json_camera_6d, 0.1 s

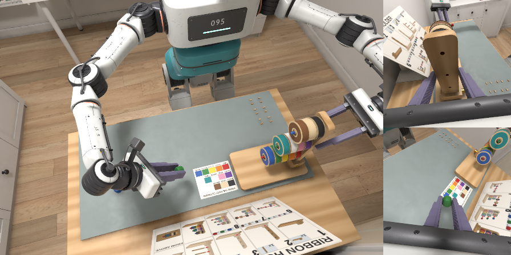R -44 134 694, 59 10 80, 65 53 -54, 25. L 367 25 672, -79 46 40, -25 -85 47, 60. Base. Camera 799, -1 -48 -88
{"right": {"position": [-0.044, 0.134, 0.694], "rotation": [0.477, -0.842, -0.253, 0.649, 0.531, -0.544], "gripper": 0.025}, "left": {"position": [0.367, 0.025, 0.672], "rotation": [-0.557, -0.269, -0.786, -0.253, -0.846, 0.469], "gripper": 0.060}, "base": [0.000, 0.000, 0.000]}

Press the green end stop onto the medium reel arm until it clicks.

{"right": {"position": [0.019, 0.116, 0.685], "rotation": [0.429, -0.782, -0.453, 0.538, 0.624, -0.567], "gripper": 0.000}, "left": {"position": [0.367, 0.025, 0.672], "rotation": [-0.557, -0.270, -0.786, -0.254, -0.845, 0.470], "gripper": 0.050}, "base": [0.000, 0.000, 0.000]}
